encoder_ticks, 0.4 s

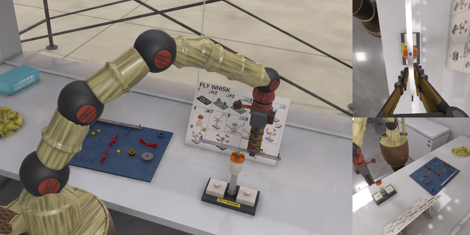R joints 43 31 19 68 0 62 45, 548 -478 260, 0 0 -100, 100 5 0, 15. Torso joints 261. Base. Camera -560 -587 1094, 78 29 -55, 37 -93 4
2535,2399,2264,2820,2047,2752,2556,15,261,0,0,2048

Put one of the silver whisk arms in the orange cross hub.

2535,2403,2267,2820,2048,2745,2555,6,261,0,0,2048
